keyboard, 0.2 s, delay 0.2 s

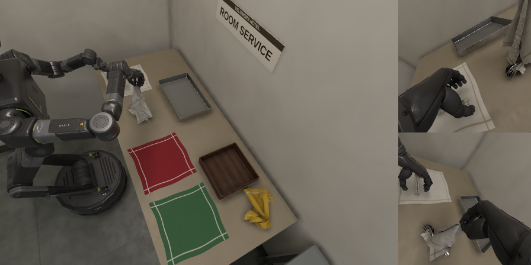R -302 828 875, 0 100 0, 32 0 95, 0, tips 14 48 121, 21 57 126, 3 56 125, -13 51 122, -28 53 110. L -471 973 1038, 10 97 -21, -89 -1 -45, 60, tips 15 -10 124, 21 -84 125, 4 -85 125, -13 -85 122, -28 -87 109. Base. Camera 1875, 7 82 56, 100 -8 0

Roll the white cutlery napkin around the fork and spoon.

-
